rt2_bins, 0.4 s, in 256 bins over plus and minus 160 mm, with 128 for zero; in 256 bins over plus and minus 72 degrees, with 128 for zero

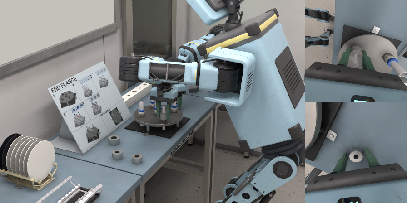R 447 -209 20, -1 1 -100, 78 -63 -1, 53. L 392 55 79, 0 0 -100, 100 2 0, 34. Base. Camera -411 1769 908, 42 -83 -37, -90 -45 -1

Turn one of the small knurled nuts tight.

0 128 128 128 128 128 128 133 128 128 128 128 128 45 197 128 128 128
